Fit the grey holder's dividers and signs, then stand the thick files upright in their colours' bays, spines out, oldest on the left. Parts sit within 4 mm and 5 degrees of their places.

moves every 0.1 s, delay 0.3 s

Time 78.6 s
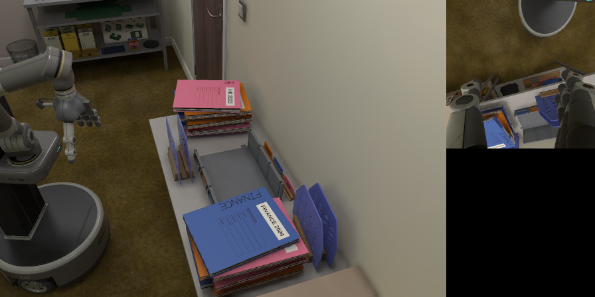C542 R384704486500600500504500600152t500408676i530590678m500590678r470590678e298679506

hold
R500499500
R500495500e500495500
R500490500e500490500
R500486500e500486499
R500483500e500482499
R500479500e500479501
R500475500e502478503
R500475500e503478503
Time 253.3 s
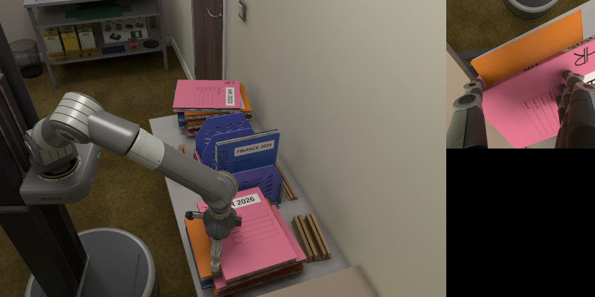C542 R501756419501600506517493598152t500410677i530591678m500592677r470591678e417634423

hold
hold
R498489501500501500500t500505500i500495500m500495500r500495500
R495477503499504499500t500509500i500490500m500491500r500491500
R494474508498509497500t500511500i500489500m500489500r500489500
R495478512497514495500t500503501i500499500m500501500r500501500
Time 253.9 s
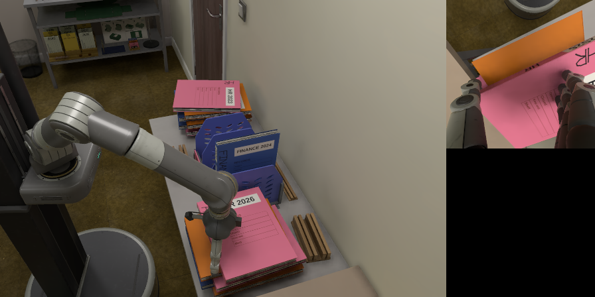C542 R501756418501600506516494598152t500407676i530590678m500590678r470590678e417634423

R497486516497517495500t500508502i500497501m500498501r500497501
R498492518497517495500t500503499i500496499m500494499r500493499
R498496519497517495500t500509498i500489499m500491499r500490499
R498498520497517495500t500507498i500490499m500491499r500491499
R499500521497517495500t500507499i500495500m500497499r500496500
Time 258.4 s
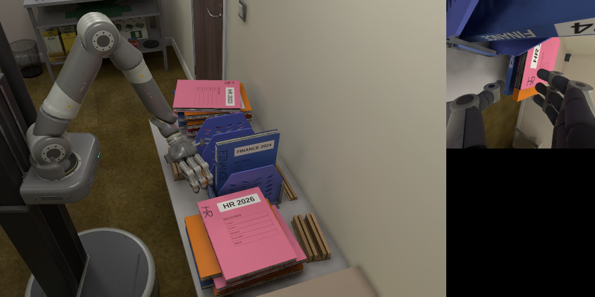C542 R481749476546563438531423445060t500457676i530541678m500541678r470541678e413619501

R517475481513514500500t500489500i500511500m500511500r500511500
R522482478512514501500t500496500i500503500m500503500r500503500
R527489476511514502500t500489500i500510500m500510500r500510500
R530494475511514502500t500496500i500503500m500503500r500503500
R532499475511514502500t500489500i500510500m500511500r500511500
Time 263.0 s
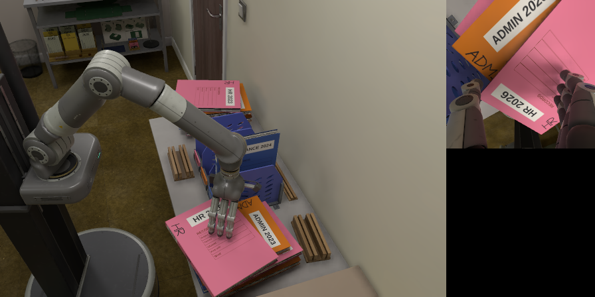C542 R508750447499600493471493404152t500409677i530585678m500586678r470585678e427626459

R475496510486488499500i500489500m500488500r500488500
R475498510486488499500i500489500m500488500r500488500
R475500509486489498500i500489500m500488500r500488500
R474501508486489499500i500489500m500488500r500488500
R475503508486489499500i500489500m500488500r500488500e488495517
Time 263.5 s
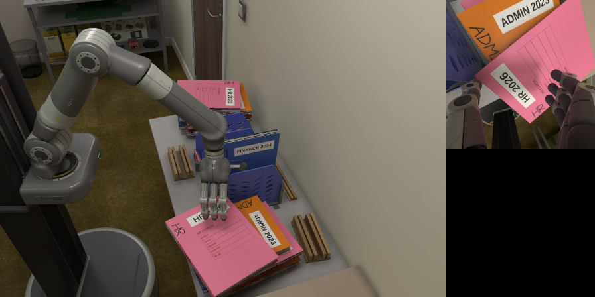C542 R497745452506595470491471405134t500408676i530566678m500566678r470565678e417616472

R477506509486489499500i500489500m500488500r500488500
R480509510486488499500i500488500m500488500r500488500
R484510512486488499500i500488500m500488500r500488500
R489511514486489499500i500489500m500495500r500495500
R494513516486489499500i500495500m500495500r500496500
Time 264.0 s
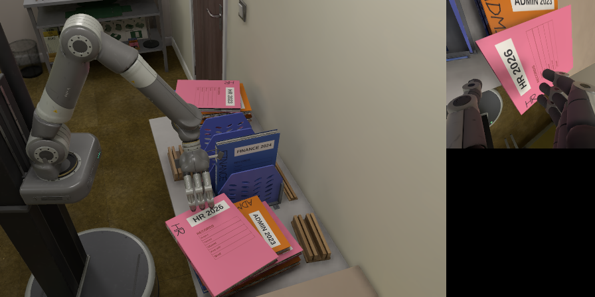C542 R484746456518584449510447416116t500408676i530550678m500548678r470547678e408612482

R499515516486490499500t500503502i500499500m500499500r500499500
R502516514486491499500t500510504i500497499m500495499r500495499
R504515506489492499500t500507500i500498500m500498500r500499500
R505513499493495499500t500509499m500499500
R503508496497498500500
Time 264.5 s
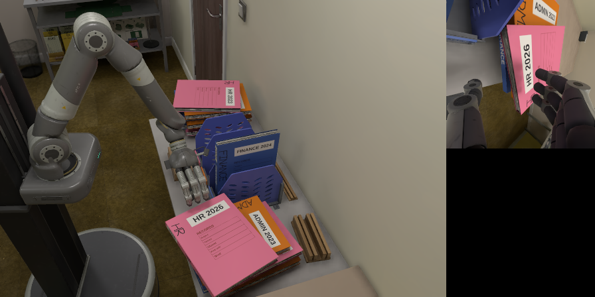C542 R479752464533568434525426437106t500408676i530537678m500537678r470537678e413617497

R501503498499499500500t500510498
Rt500517499
Rt500522499
Rt500520500
Rt500517500
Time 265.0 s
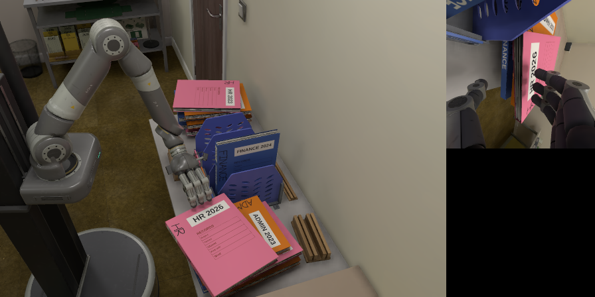C542 R481757465539559429529419449091t500421677i530536678m500535678r470536678e419625506

R500500500t500513500
Rt500511500
Rt500512500
Rt500512500
Rt500507499i500496499m500496499r500496499
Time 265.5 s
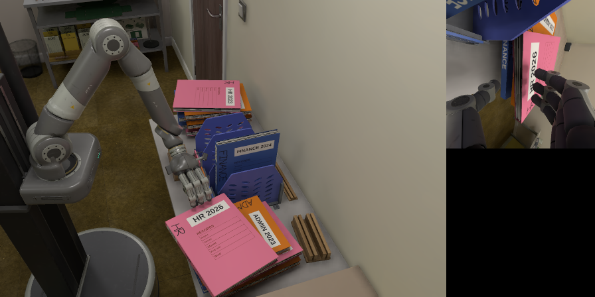C542 R481757465540559429529419449064t500448676i530536678m500535678r470536678e419625506

Rt500513497i500492498m500492499r500492499
R501503496500498500500t500501500i500501500m500501500r500501500
R502507490500496500500t500500501
R504508487500495500500
R505506487500496500500t500499500
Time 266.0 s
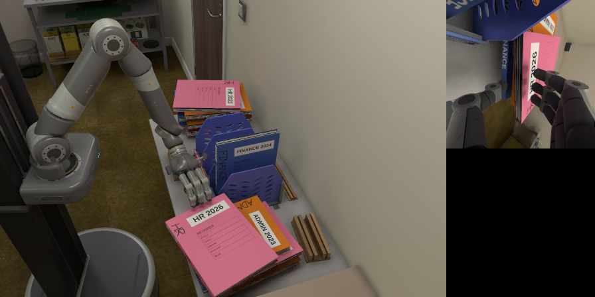C542 R481757465539559429529419449046t500462675i530532678m500532677r470532677e419625506

R505504487500497500500
R506502489
R505500492
hold
hold
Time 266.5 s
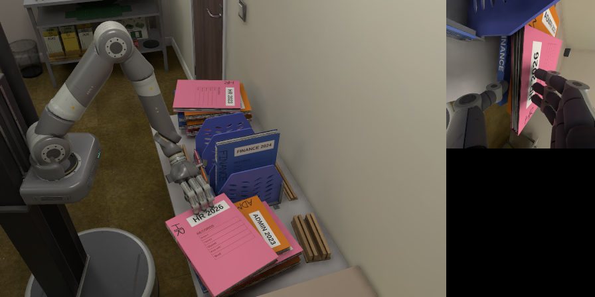C542 R483761458544559432532419451049t500462676i530535678m500535678r470535678e422626504

Rt500505500i500495500m500496500r500495500
Rt500512500i500488500m500489500r500488500
Ri500488500m500489500
Rt500499500i500488500m500489500r500488500
Rt500503499i500499499m500501500r500501500
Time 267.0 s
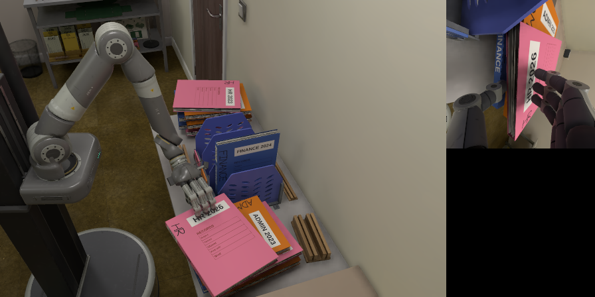C542 R485761456545559432532419451048t500463676i530535678m500534678r470535678e422627503

Rt500508497i500499498m500501499r500500499
Rt500515496i500498498m500500499r500499499
Ri500496498m500497498r500497498
Ri500494499m500496499r500495499
hold
